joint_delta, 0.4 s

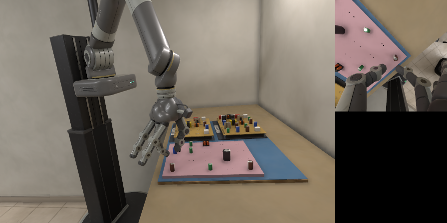R joints 22 43 -8 106 0 37 76, 526 -250 94, -1 0 -100, -51 -86 1, 23, tips 0 -25 176, 30 125 157, 0 22 178, -30 124 157. Torso joints 901. Base. Camera 780 -785 381, -42 87 -26, 91 40 -10

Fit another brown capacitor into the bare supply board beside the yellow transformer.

R530522512471495504453501t500500500i500501501m500500500r500500500 B500500500
